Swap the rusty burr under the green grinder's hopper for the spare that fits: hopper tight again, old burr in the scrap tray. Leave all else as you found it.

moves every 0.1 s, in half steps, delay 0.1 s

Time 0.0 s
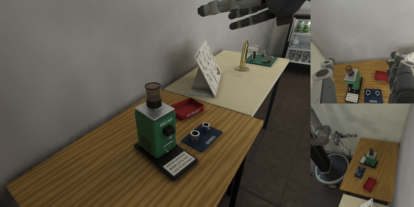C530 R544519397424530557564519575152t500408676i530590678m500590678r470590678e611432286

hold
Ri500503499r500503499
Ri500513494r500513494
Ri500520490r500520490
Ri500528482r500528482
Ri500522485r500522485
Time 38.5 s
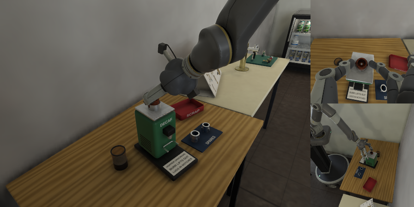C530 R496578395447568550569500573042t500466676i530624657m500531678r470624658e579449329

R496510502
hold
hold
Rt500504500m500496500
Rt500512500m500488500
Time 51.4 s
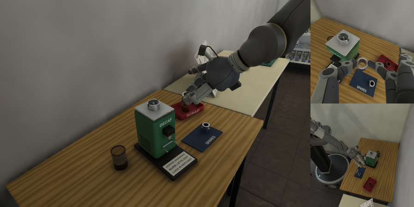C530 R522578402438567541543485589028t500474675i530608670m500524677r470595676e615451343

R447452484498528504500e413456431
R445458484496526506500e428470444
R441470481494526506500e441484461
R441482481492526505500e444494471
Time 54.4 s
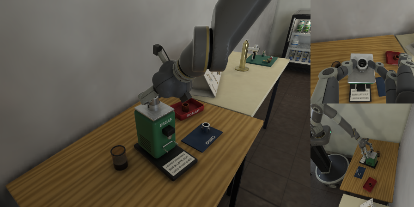C530 R495577394456568558579498561028t500474675i530608670m500525677r470594676e580451333

R500510500
R500510498
R500508498
R502510498
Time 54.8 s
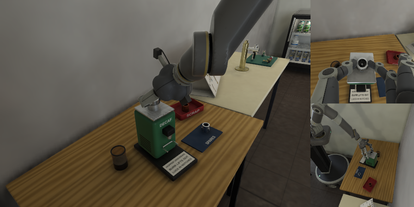C530 R495580394456568559579498561028t500474675i530608670m500525677r470594676e580452335

R500500500
hold
hold
hold
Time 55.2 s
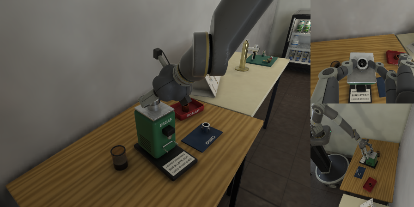C530 R495579394456568559579498561028t500474675i530608670m500525677r470594676e580452335

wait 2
Rt500525490m500462482
Rt500511496m500482494
Rt500499500m500500501
Rt500498500m500501500
Rt500497500m500502500
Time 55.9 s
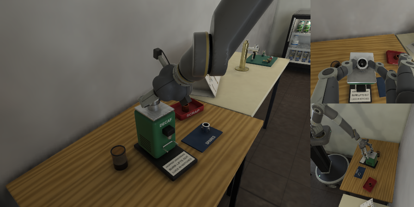C530 R495579394456568558579498561031t500472675i530608670m500526678r470594676e580452334

Rm500502499
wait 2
Rt500499500m500501500
R502496500t500489501i500507495m500511501r500514493
R502490500t500488501i500508494m500512501r500517491
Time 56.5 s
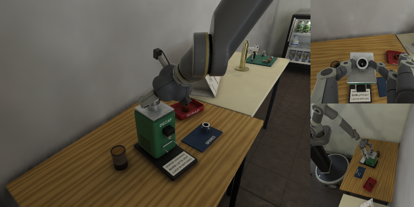C530 R495579394456568558579498561038t500468675i530609669m500530677r470597676e580452334

R500480500500496500500t500489501r500517490
R496474498500490498500i500505496r500515490
R490470495502480494500i500505496r500513490
R481472490503470492500t500498500m500501500r500511491
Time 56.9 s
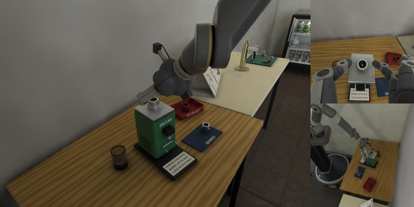C530 R494574393453569555574496568058t500458676i530615666m500540678r470619662e583449331

R473482488501464492500i500505496m500501500
R467490485499464492500i500505496
R465500485499464490500i500505496r500505496
R465508483499464488500i500505496
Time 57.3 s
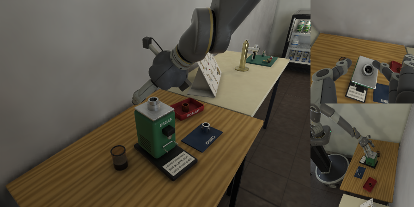C530 R487572390445572541552491585060t500457676i530619662m500540678r470621660e584448332

R467512485497464488500i500505495
R467516487497464488500
R469520487499464486500i500504496
R471522488499466486500i500503497
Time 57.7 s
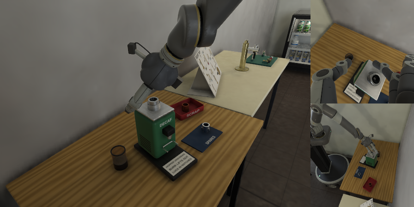C530 R480576386444579525525488596060t500457676i530620661m500541678r470625657e580452334

R473524488499466486500i500503497
R475524490499466484500
R477526490501466484500i500503497
R475528490501468484500i500506494
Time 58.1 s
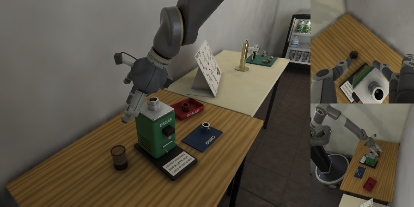C530 R474581384449585510498487599060t500457676i530618663m500541678r470625657e573457337

R477530492501468482500
R479532492503468482500i500507494
R479532490503468482500
R479532490503468482500i500503497
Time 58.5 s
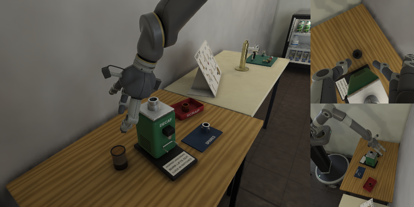C530 R469588381460592500471487595060t500457676i530622660m500541678r470625657e563465339

R481534492506468480500i500503497
R481536490506470480500
R481536490506470478500i500505496
R483538493508470479500
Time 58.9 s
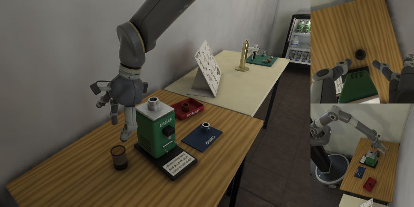C530 R466596380475597495447491585060t500457676i530622660m500541678r470625657e552475339

R483540493508472479500
R485540493508474477500i500501499
R488538495508476479500
R490532495507482483500
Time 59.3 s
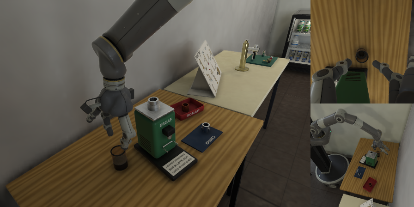C530 R463605378493600497430497571060t500457676i530625657m500541678r470625657e541487337

R494522498507488487500
R496512498505494492500
R500506500
R502502500500498500500
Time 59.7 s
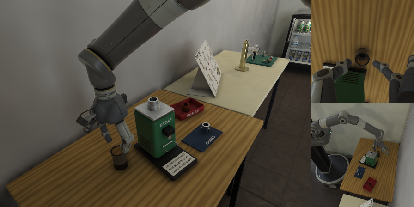C530 R462609378500600500426500567060t500457676i530625657m500541678r470625657e537492334

hold
hold
hold
R500508500t500501500m500499500
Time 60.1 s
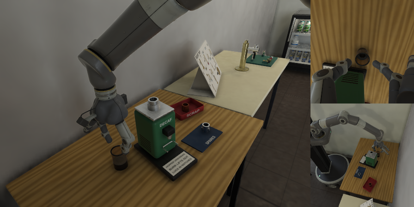C530 R462609378500600500425500567060t500457676i530625657m500541678r470625657e537492335

R500520500t500503500i500499501m500496500r500499501
R500538500t500501500i500499500m500499500r500499500
R500548502i500499500
R498542502i500501499r500501499
